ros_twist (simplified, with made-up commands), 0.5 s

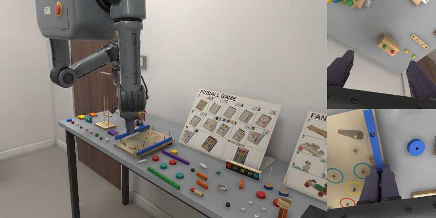R 269 32 54, 7 0 -100, 0 100 0, 9. L 434 302 251, 22 7 -97, -43 90 -3, 94. Base. Camera -486 -938 536, 68 67 -28, 71 -71 3

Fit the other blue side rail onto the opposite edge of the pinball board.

right_twist: {linear: {x: 0.002, y: 0.000, z: -0.020}, angular: {x: 0.00, y: 0.00, z: 0.00}}
right_gripper: {position: 0.000}
left_twist: {linear: {x: 0.000, y: 0.000, z: 0.000}, angular: {x: 0.00, y: 0.00, z: 0.00}}
left_gripper: {position: 0.094}
cmd_vel: {linear: {x: 0.000, y: 0.000}, angular: {z: 0.000}}
